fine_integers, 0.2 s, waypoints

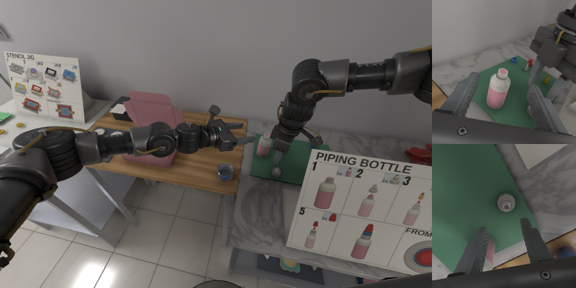R 514 -285 98, 0 0 -100, -78 62 0, 44. L 578 -170 165, 28 -93 -26, -96 -29 0, 66. Camera 130 -11 593, 69 -9 -72, -13 -99 0
51382,-28488,9819,-13594,28274,-39,4367,57780,-17029,16490,16365,-12167,12587,6588

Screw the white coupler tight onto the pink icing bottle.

49980,-29242,6108,-11378,29273,-14,4367,57798,-17029,16475,16331,-12170,12556,6588
